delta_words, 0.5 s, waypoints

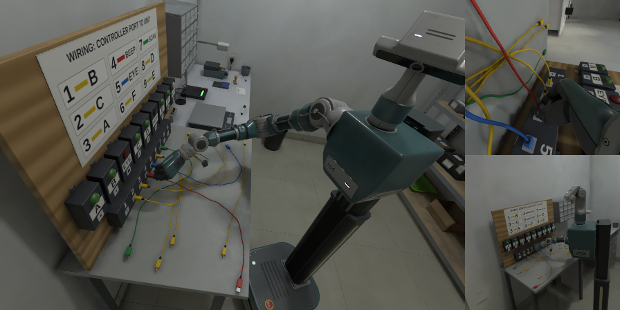R -214 700 632, -81 58 6, -7 0 -100, 0, tips 18 38 124, 18 53 125, 7 45 63, -10 43 57, -22 41 51. Base. Camera 1562, 10 65 76, 99 -15 0

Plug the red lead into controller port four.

R left 3 away 2 tipaway 0 open 1t499511495i501491495m500499504r500500502l500500502 B500500500
